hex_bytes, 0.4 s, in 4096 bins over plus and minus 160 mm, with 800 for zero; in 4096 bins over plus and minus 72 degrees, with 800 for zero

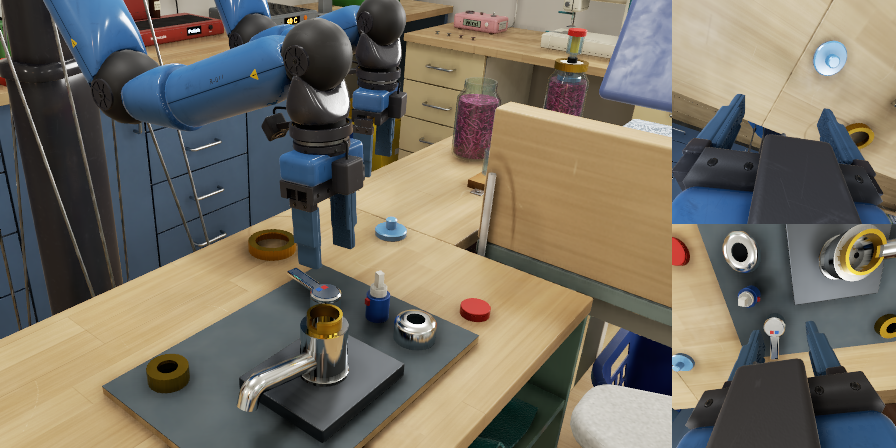R 0 379 696, 7 100 -6, -62 0 -79, 54. L 73 397 1041, 0 100 0, -38 0 -92, 94. Base. Camera 499, 1 45 89, 100 -3 0

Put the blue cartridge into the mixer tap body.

9A15907D57EF83C8A36CF800800800800800800000800800800
